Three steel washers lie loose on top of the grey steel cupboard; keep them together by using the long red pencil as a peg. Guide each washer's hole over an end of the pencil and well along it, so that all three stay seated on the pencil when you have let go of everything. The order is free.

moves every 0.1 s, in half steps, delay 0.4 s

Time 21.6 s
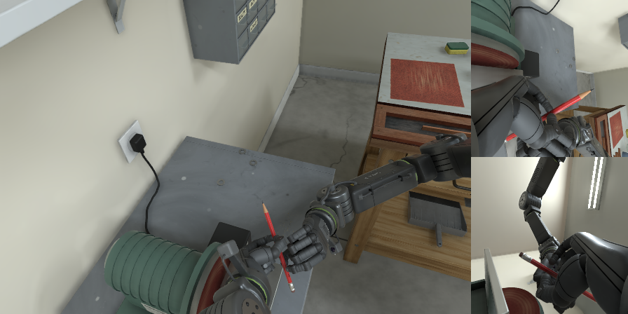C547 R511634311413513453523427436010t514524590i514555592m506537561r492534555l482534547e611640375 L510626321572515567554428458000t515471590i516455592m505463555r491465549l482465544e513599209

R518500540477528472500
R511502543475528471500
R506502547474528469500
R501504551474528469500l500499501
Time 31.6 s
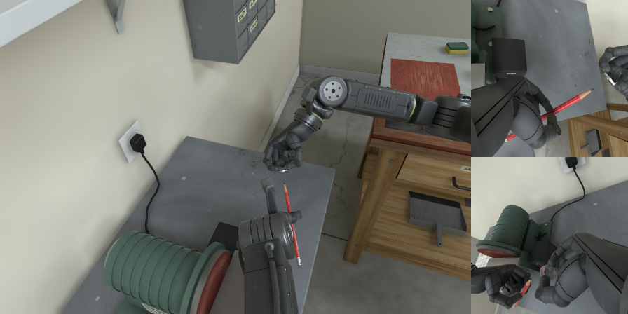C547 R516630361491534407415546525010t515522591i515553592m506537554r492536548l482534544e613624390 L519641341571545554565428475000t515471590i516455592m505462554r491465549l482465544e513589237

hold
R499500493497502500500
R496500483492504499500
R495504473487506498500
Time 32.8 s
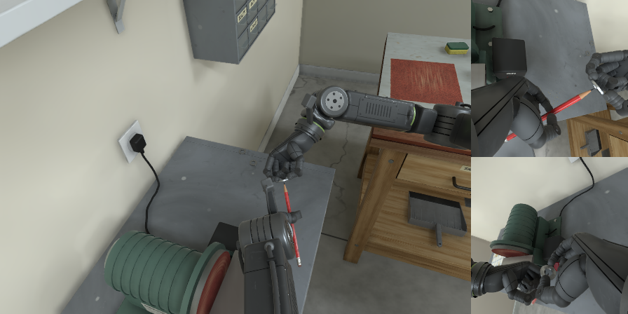C547 R515630353489524403416550522010t514522591i515554592m506537556r492535550l482534545e614628387 L519642341571545554565428475000t515471590i516455592m505462554r491465549l482465544e513589237

R509524461
R508520467
R506512479
hold
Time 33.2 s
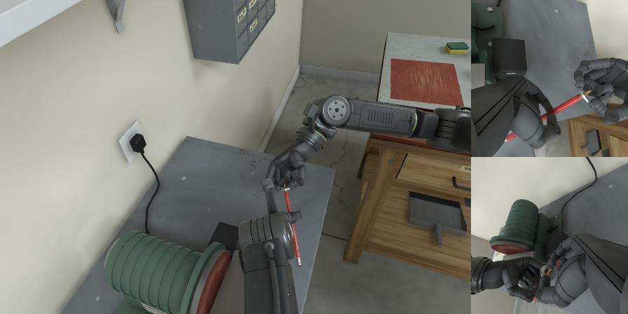C547 R516633350489524403416550522010t514522591i515554592m506537556r492535550l482534545e615630386 L519642341571545554565428475000t515471590i516455592m505462554r491465549l482465544e513589237

hold
hold
Rt500501499i500496498l500500501 Lt502496499
Rt500501500i500499500l500500501
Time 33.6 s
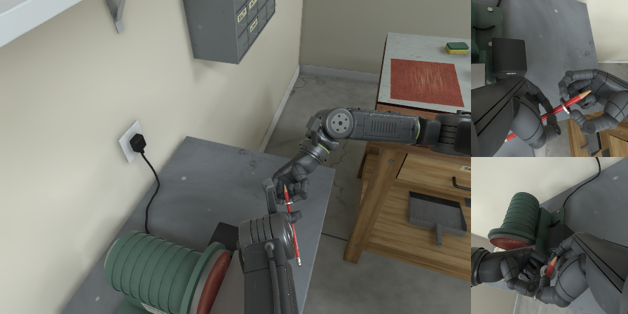C547 R517636344489524403416550522010t514522591i515554592m506537556r492535550l482534545e616632384 L519641341571545554565428475000t515471590i516455592m505462554r491465549l482465544e513589237

Rt500499500i500501500l500500499
Rt500498500i500502500l500500499
Rt500497500i500503500
Rt500497500i500503500
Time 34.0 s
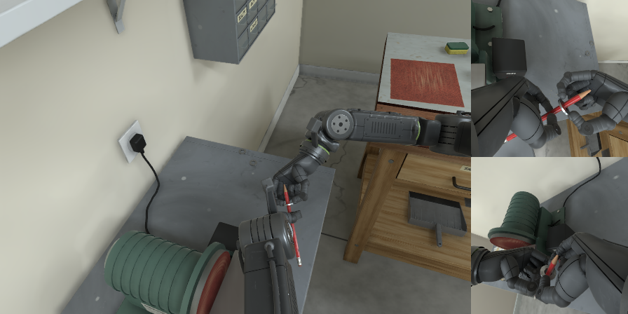C547 R517637344489524403416550522010t514522591i515554592m506537556r492535550l482534546e616632384 L519642341571545554565428475000t515471590i516455592m505462554r491465549l482465544e513589237

Rt499497500i499505500m500500502r500500502l500500501
Rt499499500i499504499m500500504r500499502l500500502
Rm500500504r500499504l500500503
Rt500501500m500500504l500499504
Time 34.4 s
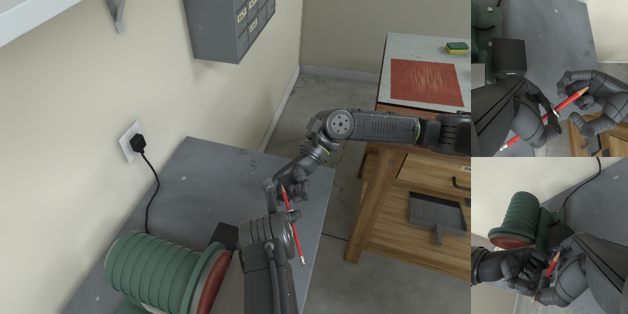C547 R517637344489524403416550522014t514520591i515556593m506537556r492535550l482534545e616632384 L519642341571545554565428475000t516471590i516455592m505462554r491465549l482465544e513589237

R503500500
R510506515r500500501
R518516534503500500500t500498500i500502500
R522524557511504501500
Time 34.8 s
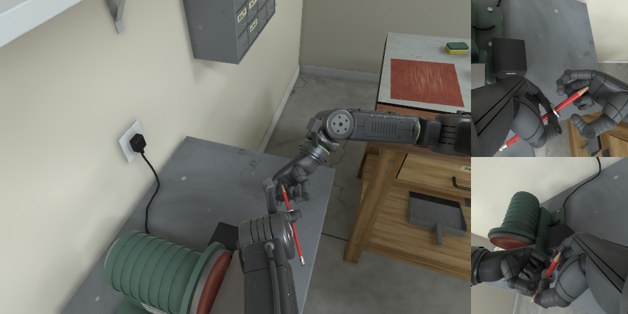C547 R517637344489524403416550522018t513519591i514560592m506537560r492534553l482534547e616632384 L519642341571545554565428475000t516471590i516455592m505462554r491465549l482465544e513589237

R520532577521506500500i500501500
R512536595533510501500
R502538605541512502500
R493538613547512503500 Lt500497499
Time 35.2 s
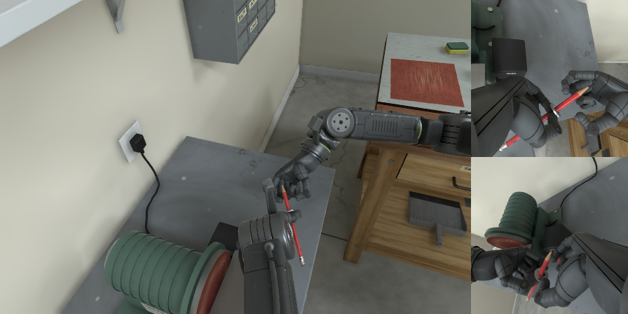C547 R519639349488525404416549523019t514518591i514562592m506537562r492534555l482533550e619631384 L519642341571545554565428475000t516471590i516455592m505462554r491465549l482465544e513589237

R484538618548514501500
R477540619548514501500
R472542618548516501500
R467546616548516501500
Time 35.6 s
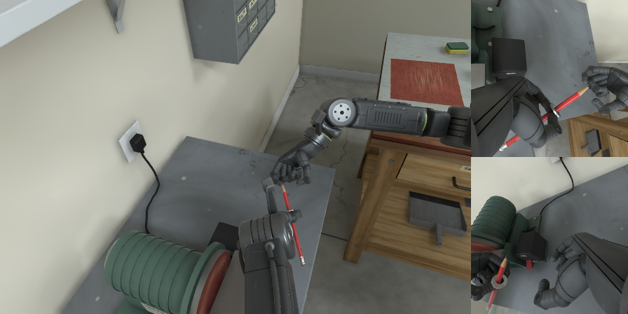C547 R520645365483542411417544536020t513517591i514562592m506537562r492534555l482533550e622628386 L519642341571545554565428475000t516471590i516455592m505462554r491465549l482465544e513589237

R464550612548518501500
R458554606548518501500
R455558598547518500500
R451562588547518500500
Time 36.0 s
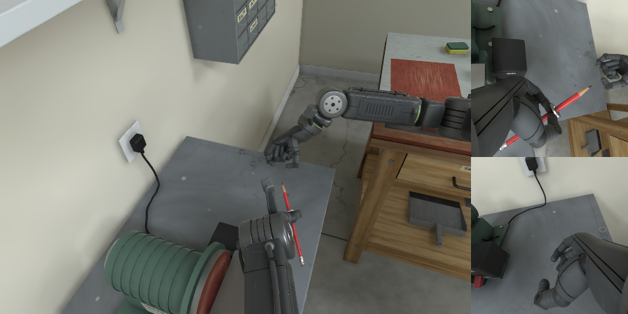C547 R516653386477564427421531552020t513517591i514562592m506537562r492534555l482533550e620624389 L519642341571545554565428475000t516471590i516455592m505462554r491465549l482465544e513589237

R453564574546518498500
R459558553540516498500
R467546536531512500500
R480528517521508500500
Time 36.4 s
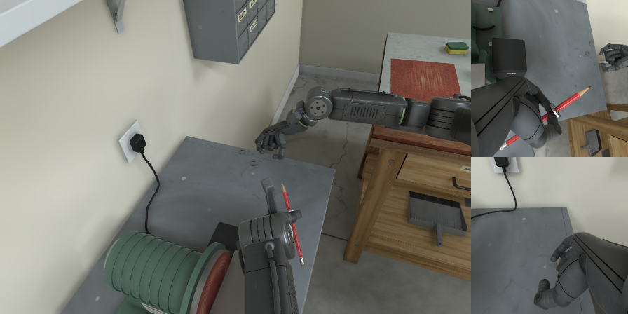C547 R509664405471581449427516566020t513517591i514562592m506537562r492534555l482533550e613624390 L519642341571545554565428475000t516471590i516455592m505462554r491465549l482465544e513589237

hold
Lt499496498
hold
R500498497
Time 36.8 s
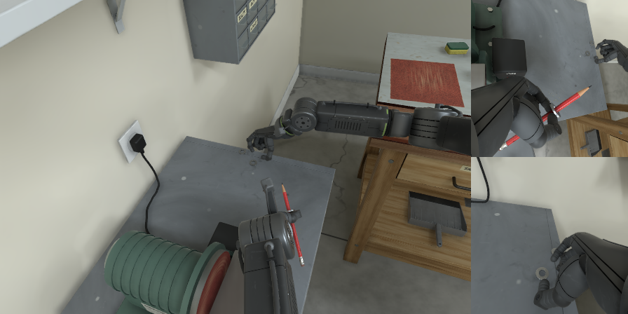C547 R502674415469590469433502574020t513517591i514562592m506537562r492534555l482533550e604628387 L519642341571545554565428475000t516471590i516455592m505462554r491465549l482465544e513589237

hold
hold
hold
R497510497
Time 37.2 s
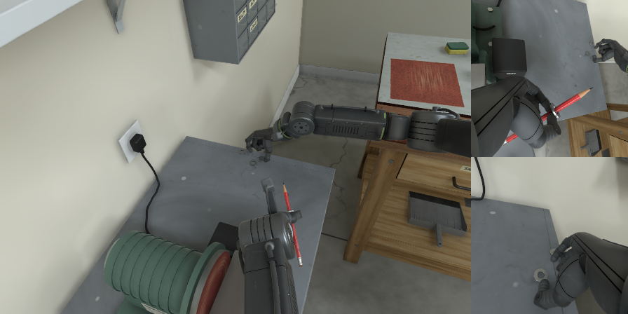C547 R502675416468591472434500575020t513517591i514562592m506537562r492534555l482533550e603629386 L519641341571545554565428475000t515470590i516455592m505462554r491465549l482465544e513589237

R490520495
R489528493
R490530495
R496526495
R500522497
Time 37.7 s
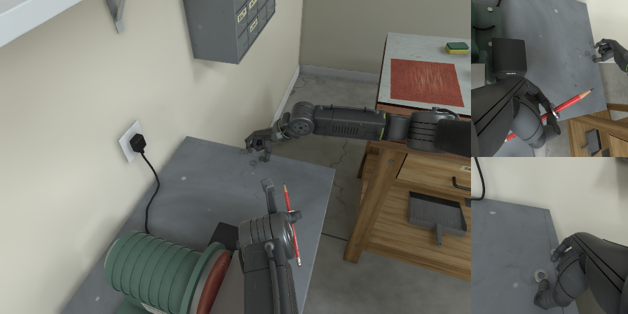C547 R501675416468591472434499575020t513517591i514562592m506537562r492534555l482533550e602630386 L519642341571545554565428475000t514470590i516455592m505462554r491465549l482465544e513589237

R503514497
R502506499
hold
Rt500503500i500497500
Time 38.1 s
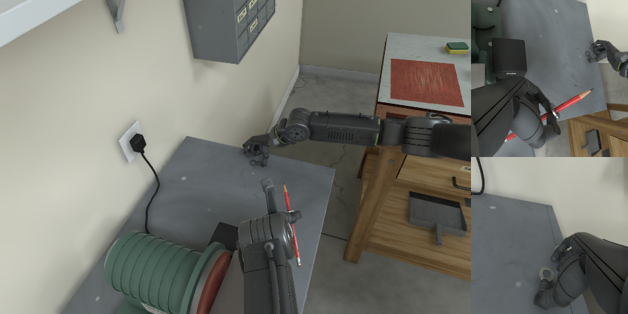C547 R499680415468591472433500575020t513517591i514562592m506537562r492534555l482533550e600632384 L519642341571545554565428475000t514470590i516455592m505462554r491465549l482465544e513589237

Rt500505500i500495500
hold
Ri501495500
Ri501495500
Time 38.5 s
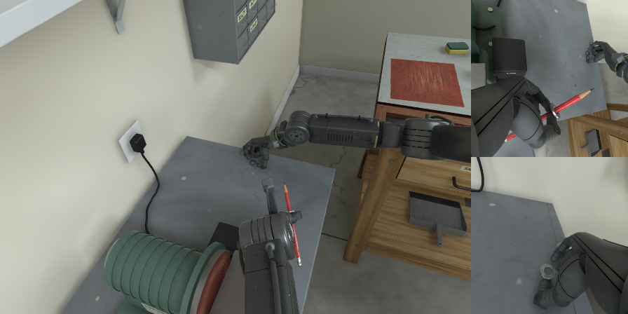C547 R499682415468591472434499575020t514517590i514562591m506537562r492534555l482533550e599633383 L519641341571545554565428475000t514470590i516455592m505462554r491465549l482465544e513589237

Rt500502500
Rt499503500i500495500
Rt500504500i500495500
Rt499501500i500499500
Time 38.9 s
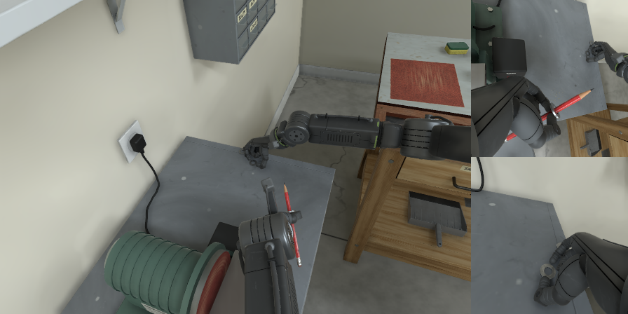C547 R499682415468591472434499575014t515520590i514557591m506537562r492534555l482533550e599633383 L519641341571545554565428475000t514470590i516455592m505462554r491465549l482465544e513589237

Rt500504499i501496498m500500498r500501498l501500498
Rm500500497r500500497
hold
Rm500500497r500500498l500500498
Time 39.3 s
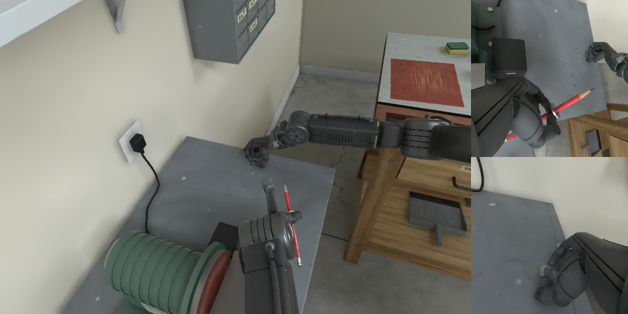C547 R499682415468591472434499575011t515522591i515553592m506537562r492534555l482533550e599633383 L519641341571545554565428475000t514470590i516455592m505462554r491465549l482465544e513589237

hold
Rm500500497r500500498l500500498
hold
Rt499503498m500500497r499500498l500500498
